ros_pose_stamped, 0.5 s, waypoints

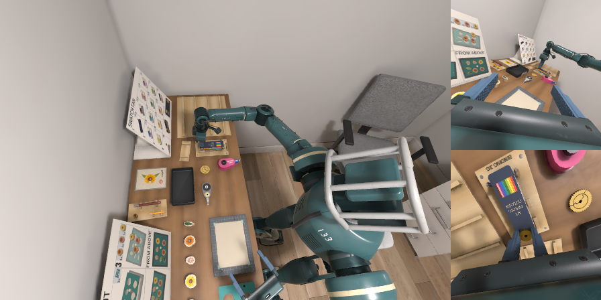R 471 -506 63, 0 0 -100, 16 99 0, 23. L 361 104 186, 46 -89 -7, -88 -46 9, 110. Base. Camera 501 166 1004, -13 -54 -83, -99 13 7
right_pose: {position: {x: 0.4714, y: -0.5063, z: 0.0632}, orientation: {x: 0.081, y: 0.997, z: -0.001, w: 0.002}}
right_gripper: {position: 0.0232}
left_pose: {position: {x: 0.3606, y: 0.1036, z: 0.1861}, orientation: {x: 0.641, y: -0.352, z: 0.565, w: 0.382}}
left_gripper: {position: 0.1100}
base: {forward: 0.0000, left: 0.0000, turn_left: 0.000}

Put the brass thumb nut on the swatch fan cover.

right_pose: {position: {x: 0.4713, y: -0.5062, z: 0.0538}, orientation: {x: 0.080, y: 0.997, z: -0.001, w: 0.002}}
right_gripper: {position: 0.0144}
base: {forward: -0.0001, left: 0.0000, turn_left: 0.000}
